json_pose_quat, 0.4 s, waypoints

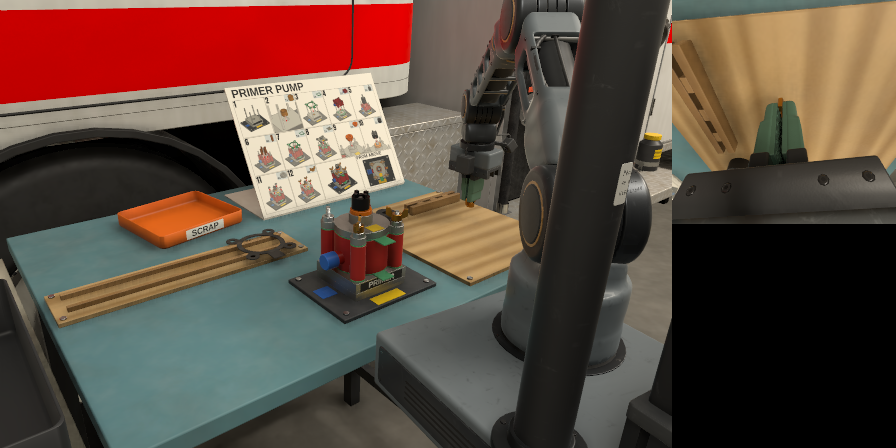R 516 -273 57, 1 0 -100, -97 -24 -1, 3. Base. Camera -316 539 466, 80 -46 -39, -49 -87 1
{"arm": {"position": [0.516, -0.273, 0.057], "rotation": [0.001, -0.786, 0.618, -0.005], "gripper": 0.003}, "base": [0.000, 0.000, 0.000]}

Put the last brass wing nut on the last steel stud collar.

{"arm": {"position": [0.499, -0.182, 0.097], "rotation": [0.001, -0.925, 0.380, -0.004], "gripper": 0.000}}
